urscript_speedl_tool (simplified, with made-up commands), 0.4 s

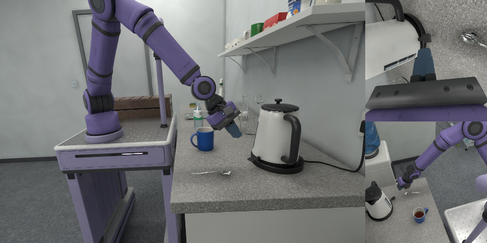R 169 209 549, 56 82 -13, -80 50 -33, 0. Camera 353, -2 27 96, 100 6 0

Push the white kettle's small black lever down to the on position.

speedl(in_tool([-0.003, -0.019, 0.059, -0.07, -0.09, 0.14]), a=5)
rq_move(254)
